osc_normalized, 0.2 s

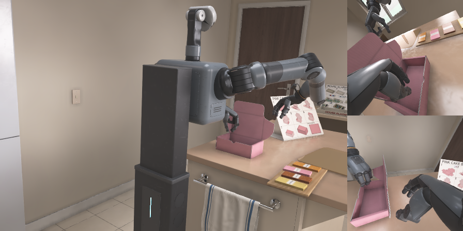R 623 -170 225, -35 27 -90, 61 79 0, 46, tips 17 15 124, 26 78 125, 6 78 124, -13 40 67. L 466 30 128, -4 -2 -100, -67 75 1, 9, tips 17 -34 124, 25 -60 124, 6 -59 125, -13 -41 67. Base. Camera -1009 -811 557, 74 63 -22, 65 -75 5

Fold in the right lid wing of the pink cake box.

[0.090, 0.013, -0.023, 0.024, 0.033, -0.048, 0.04, 0.000, 0.000, 0.000, 0.000, 0.000, 0.000, 0.000, 0.000, 0.000, 0.000, 0.000, 0.000, 0.022, -0.061, -0.004, 0.041, -0.029, -0.057, 0.80, 0.000, 0.000, 0.000, 0.000, 0.000, 0.000, 0.000, 0.000, 0.000, 0.000, 0.000, 0.000, 0.000, 0.000, 0.000]
